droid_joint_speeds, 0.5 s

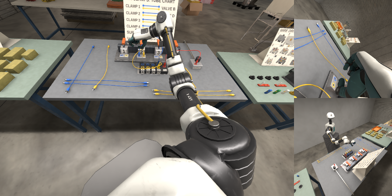R joints 57 39 79 76 -87 -61, 639 -379 172, 47 10 -87, 41 85 33, 13, tips 17 27 106, 17 67 108, 6 43 74, -10 41 66, -21 39 60. Torso joints 266. Base. Camera 102 -51 503, 43 -38 -82, -59 -80 6

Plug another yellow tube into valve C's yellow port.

[0.16, -0.41, -0.08, -0.36, -0.20, 0.42, 0.86, 0.000, 0.000, 0.000, 0.000, 0.000, 0.000, 0.000, 0.000, 0.000, 0.000, 0.000, 0.000, 0.000, 0.000, 0.000, 0.000, 0.000, 0.000, 0.000]
